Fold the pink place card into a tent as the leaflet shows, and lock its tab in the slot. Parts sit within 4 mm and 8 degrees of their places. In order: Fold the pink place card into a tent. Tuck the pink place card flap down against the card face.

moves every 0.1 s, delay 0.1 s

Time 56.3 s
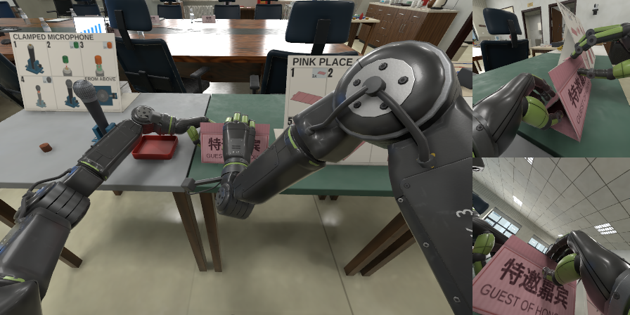C542 R499578364503540591501409540023t515528624i521566625m504566625r488567622l472569609e546524297 L486598374565571473433537435033t520476624i521428626m504428625r488434622l472432609e413585304

R502500504485500501500e526497502
R501498503483500501500e528497501
R501498504483500501500t501500500e527499501
R501499504483500501500t500501499e525502501
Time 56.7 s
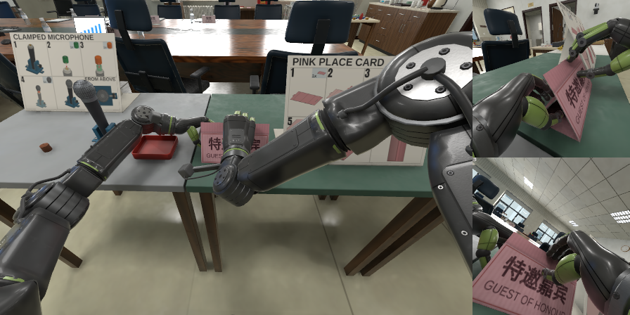C542 R499578365503561579502421561024t515526625i521566625m504566625r488567622l472569609e557522298 L486598374565571474433537435033t520476624i521428626m504428625r488434622l472432609e412585304

R501500504482500501500e523504501
R501500505482500501500t500501500e518502500
R501500506482500501500
R501500505482500501500
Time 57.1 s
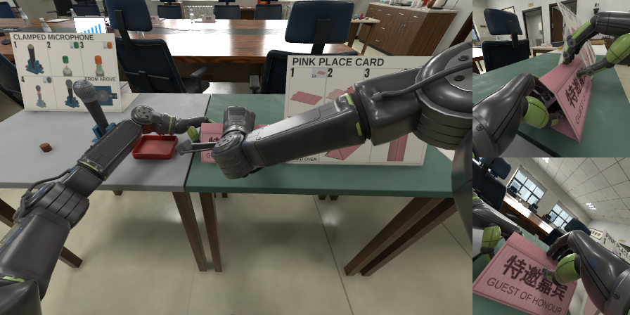C542 R499579367502580559503440580024t515528624i521567625m504566625r488567622l472569609e565523298 L486598375565571474433537435034t520476624i521428626m504428625r488434622l472432609e412585304

R501500504483499501500
R501501504484499501500
R501502504484500501500
R501502503485500501500i500499500m500500501
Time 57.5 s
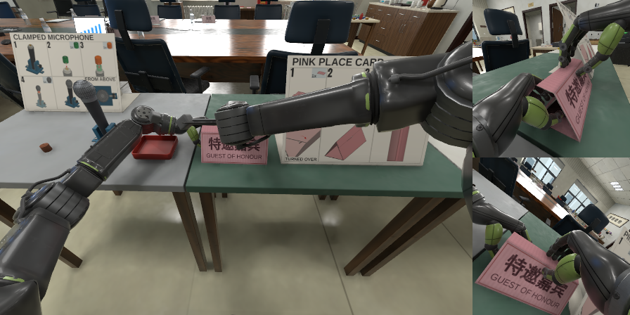C542 R500580368501593537503463593023t515528625i521566625m504566624r488567622l472569609e566522298 L486598375565571474434537435034t520476624i521428626m504428625r488434622l472432609e412585304

R500503502487500501500
R500503501488500501500
R500503500490500501500
R501504500493500500500m500501501
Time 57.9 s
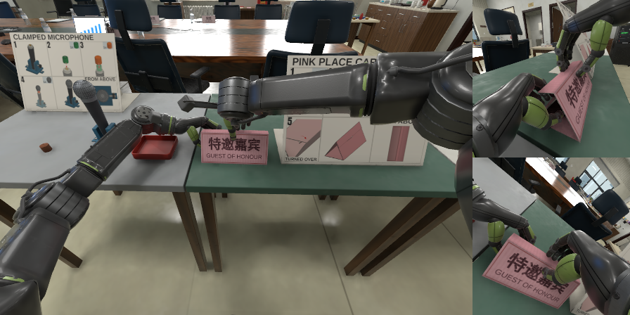C542 R499581368500598520503480598023t515528625i521566625m504566625r488567622l472569609e566523298 L486598374565571474434537435034t520476624i521428626m504428625r488434622l472432609e412585304

R501504499496500500500
R501504498497500500500
hold
hold
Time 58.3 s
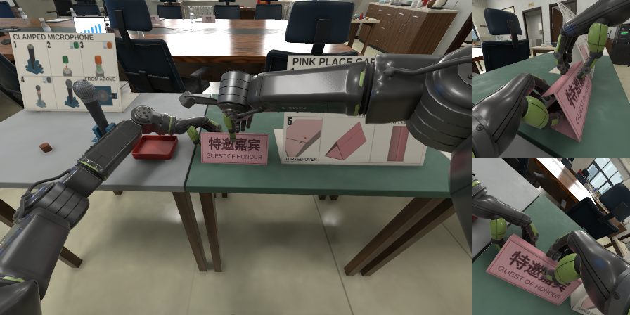C542 R499582368501599515502485599023t515528625i521566625m504567626r488567622l472569609e565524299 L486598374565571474434537435034t520476624i521428626m504428625r488434622l472432609e412585304

hold
R501502498502501500500
R501503496503501500500
R501503496503501500500
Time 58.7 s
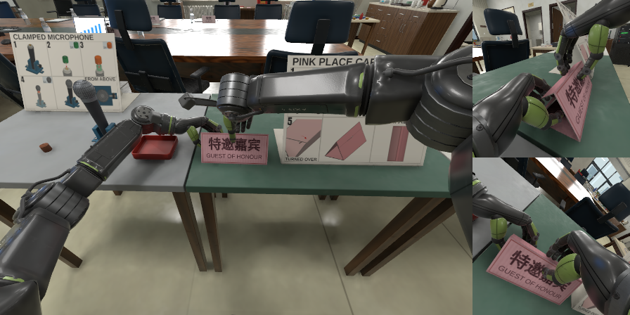C542 R499583367501599517503483598024t515528625i521566625m504567626r488567622l472569609e566524299 L486598374565571474434537435034t520476624i521428626m504428625r488434622l472432609e412585304

R501502497503501500500
R501502497503500500500m500499499
R502503497502500500500m500498499
hold
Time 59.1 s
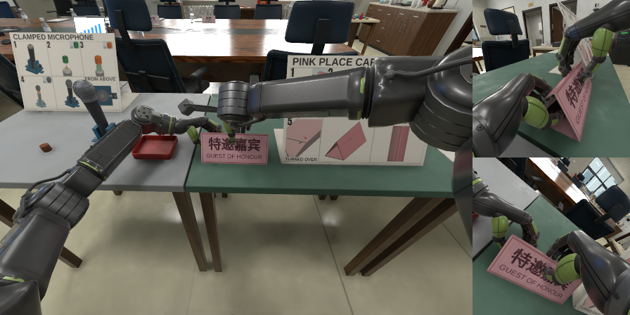C542 R499584367500598521503479598024t515528625i521567625m504567626r488567622l472569609e566524298 L486598374565571474433537435034t520476624i521428626m504428625r488434622l472432609e412585304

R501502499
R501502499 L500504498500497500500
R501502499 L500504498500495500500
R501502500m500498500 L500504499500495501500
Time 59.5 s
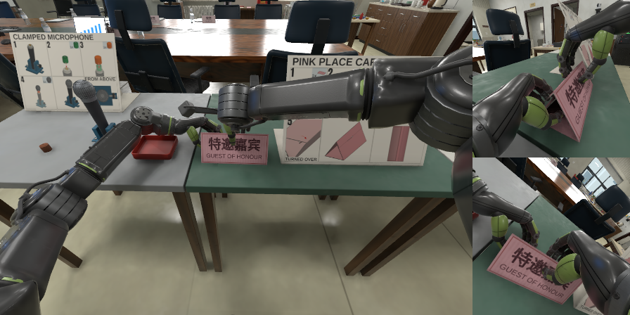C542 R499584367500598521503479598024t515528625i521567625m504567625r488567622l472569609e566524298 L486598374566571476436537433033t520476624i521428626m504428625r488434622l472432609e410586302

R502502500499500500500 L500504499500495501500
hold
hold
R501501500500501500500
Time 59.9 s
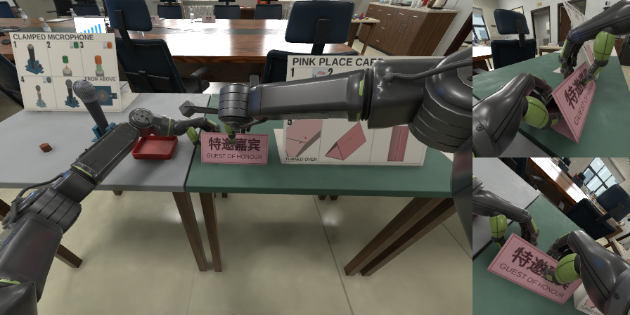C542 R499585367500598520503480598023t515528625i521566625m504566625r488567622l472569609e566524299 L486598374567571478439537430033t520476624i521428626m504428625r488434622l472432609e409586301

hold
R501500499
Rt500504499i500498499r500493500l500494500
Rt501511497i500494499m500497499
R502501498500500499500t501518494i500491497m500495498
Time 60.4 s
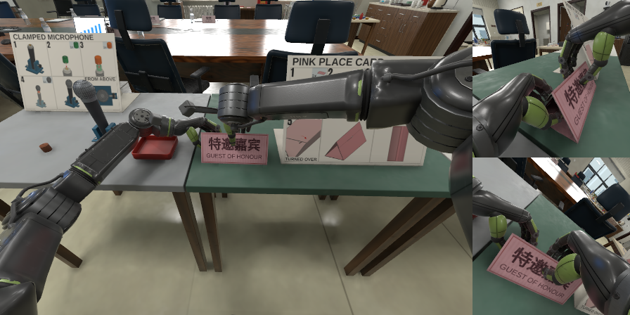C542 R499585367500598519504481598022t515529624i521566625m504566625r487564622l472565609e566525299 L486598374567571478439537430033t520476624i521428626m504428625r488434622l472432609e409586301

Rt502520494i500490498m500494498r500495498
R501502499t501518494i499491497r501494498
R502502499t501516495
Ri499491497
